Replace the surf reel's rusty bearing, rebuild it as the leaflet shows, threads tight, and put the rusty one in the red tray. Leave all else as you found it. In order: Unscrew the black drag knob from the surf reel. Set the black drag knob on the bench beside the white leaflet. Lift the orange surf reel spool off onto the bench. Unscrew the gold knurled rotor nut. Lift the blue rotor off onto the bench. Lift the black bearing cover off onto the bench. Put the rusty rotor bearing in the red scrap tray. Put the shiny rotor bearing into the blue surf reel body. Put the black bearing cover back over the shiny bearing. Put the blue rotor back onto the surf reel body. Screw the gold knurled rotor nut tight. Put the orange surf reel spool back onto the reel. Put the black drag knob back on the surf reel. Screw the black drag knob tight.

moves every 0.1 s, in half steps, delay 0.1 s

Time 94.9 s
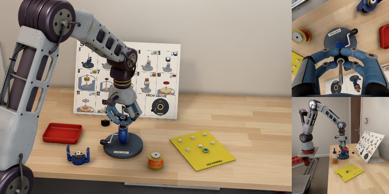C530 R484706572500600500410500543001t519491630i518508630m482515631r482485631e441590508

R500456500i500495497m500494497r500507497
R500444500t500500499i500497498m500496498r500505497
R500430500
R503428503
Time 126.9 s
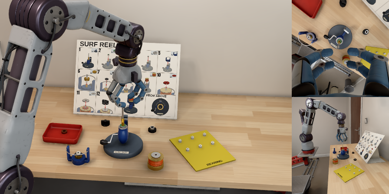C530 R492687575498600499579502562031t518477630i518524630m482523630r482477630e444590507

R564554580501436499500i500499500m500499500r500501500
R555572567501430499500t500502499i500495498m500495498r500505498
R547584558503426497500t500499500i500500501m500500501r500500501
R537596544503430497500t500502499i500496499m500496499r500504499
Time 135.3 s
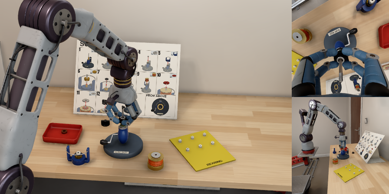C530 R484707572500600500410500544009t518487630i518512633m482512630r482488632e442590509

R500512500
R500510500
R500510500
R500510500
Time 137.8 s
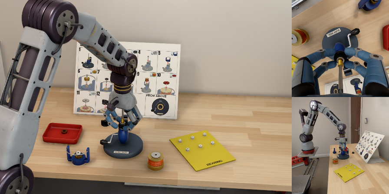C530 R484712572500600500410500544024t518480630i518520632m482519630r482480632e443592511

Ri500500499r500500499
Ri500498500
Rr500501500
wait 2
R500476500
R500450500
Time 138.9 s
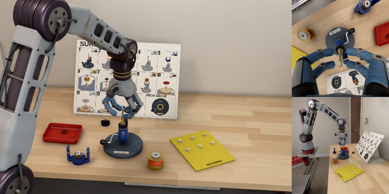C530 R484697572500600500410500544027t518479630i518521631m482521630r482479630e439587504

R461434478500494500500t500495500i500506500m500506500r500495500
R426468459500490500500t500491501i500509500m500509500r500491500
R409500450499486501500t500490503i500511503m500511503r500489503
R408520448499482501500t500489507i500512507m500511507r500489507
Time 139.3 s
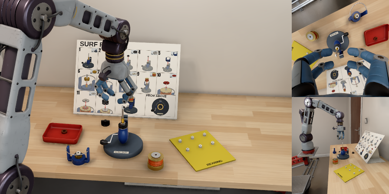C530 R474682567501600501408500539040t518472631i518527631m482528631r482472631e428580491

R410540451499478501500t500490510i500511511m500511511r500489511
R417552453500476500500t500491513i500511513m500511513r500492512
R428570459500478500500t500491509i500511509m500511509r500489509
R438580464500480500500t500492504i500508504m500508504r500491505
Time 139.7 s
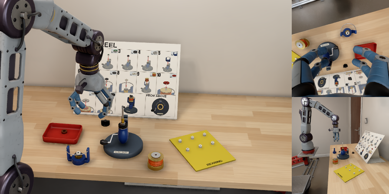C530 R455692556501600500403501523069t518458644i518543644m482543644r482458643e422578485

R455586476499484501500m500504501r500494502
R471582483499490501500i500502500
R486564491500494500500
R496538496t500499500
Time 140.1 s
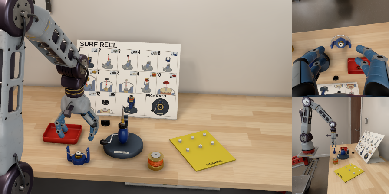C530 R447710552500600499401501513081t518452646i518549646m482549646r482451647e423580491

R500516500
hold
hold
R500500500
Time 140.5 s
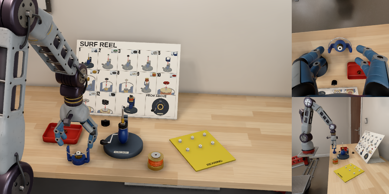C530 R447713552501600500401501513082t518451646i518549646m482549646r482451647e423580493

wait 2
R500522500
R501544499
R501554499500502500500
R500548500t500502500i500498500m500498500r500502500
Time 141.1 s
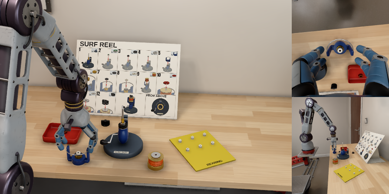C530 R447720551501600500401501513082t518451646i518549646m482549646r482451647e426582499

R500540500t500501500i500499500m500499500r500501500
R500530500t500504500i500493500m500493500r500506500
R500526500t500501500i500498500m500498500r500501500
R500526500t500503500i500496499m500496498r500504499
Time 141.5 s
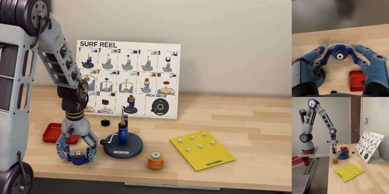C530 R447728552500600500401500513075t518454646i518545646m482544646r482454647e428585505

R500524500t500506495i500495494m500495493r500506494
R500520500t500509491i500491490m500493492r500509490
R500516500t500510487i500490487m500492489r500510487
R500514500t500510489i500490489m500491490r500509489
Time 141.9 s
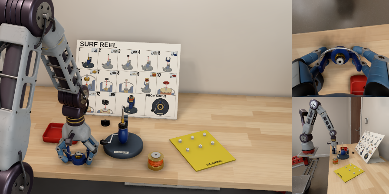C530 R447732552500600500401500513059t518462640i518537639m482538639r482463639e429587508

R500512500t500509493i500491494m500490493r500509494
R500510500i500497497m500496496r500503497
Ri500497499m500497499r500503499
Rt500501501m500498499r500502499
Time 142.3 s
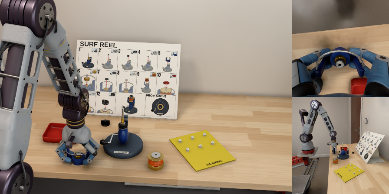C530 R447734552500600500401500513040t518472631i518528630m482528630r482472631e430588511

Rt500495505i500494499m500493499r500507499
Rt500503500i500499500m500499500r500501500
Rt500506498i500497500m500497500r500503500
Rt501509497i500501501m500500501r500499501
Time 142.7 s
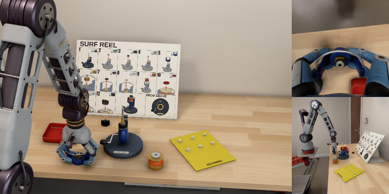C530 R447734552500600500401500513037t518472633i518525630m482525630r482475630e430588511

Rt500499498
Rt500501498i500495498m500496498r500504498
Rt500503497i500490496m500491496r500508496
Rt500505498m500491496r500509496
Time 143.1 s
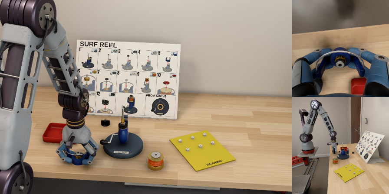C530 R447734552500600500401500513034t518475630i518524630m482524630r482476630e430588511

Rt500504499i500494498m500493498r500506498
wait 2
R500484500r500507498
R500464500
R500436500
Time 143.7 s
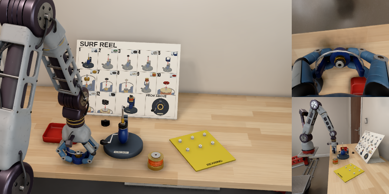C530 R447730552501600500401501513033t518475631i518524630m482524630r482476630e429586507

R501414501500498500500
R512398508500488500500t500505498i500492497m500492496r500508496
R525394515499480501500m500491496r500509496
R540396523499474501500t500506498i500491497m500490496r500510496
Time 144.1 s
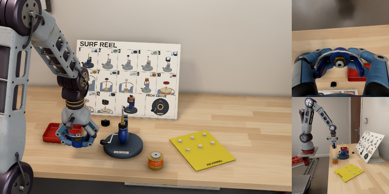C530 R449710553501600500400501506033t518475631i518524630m482524630r482476630e424580492

R551404530500472500500
R566418537500470500500
R577432544500470500500i500491496
R588452550500474500500
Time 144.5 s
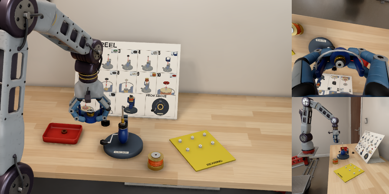C530 R463692560500600500401500484033t518475631i518524630m482524630r482476630e426580490

R591466553500478500500
R584484548500484500500
R570494539500490500500
R548502527501494499500
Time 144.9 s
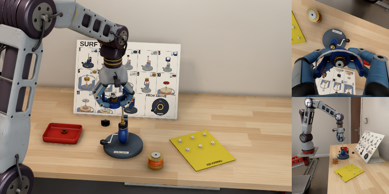C530 R480687570499600500404499472033t518475631i518524630m482524630r482476630e435584499

R530506516
R512504508500498497500
hold
hold
